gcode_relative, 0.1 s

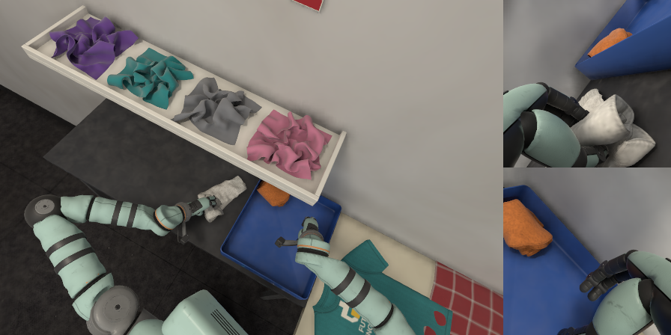R 561 -113 952, 0 0 -100, 100 0 0, 43, tips 12 11 105, 17 67 105, 3 67 105. L 523 204 829, 34 -14 -93, -85 38 -36, 14, tips 13 -28 103, 18 -54 104, 4 -55 105. Base. Camera 267 23 1776, 45 11 -89, 46 -88 12

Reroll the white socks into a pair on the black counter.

T1 G91 G1 X0.0 Y0.0 Z0.0 A0.0 B0.0 C0.0 S42.9
T2 G91 G1 X0.6 Y0.6 Z1.5 A0.8 B1.4 C0.0 S0.0
T2 M100 (middle) 0.0 1.2 -1.0
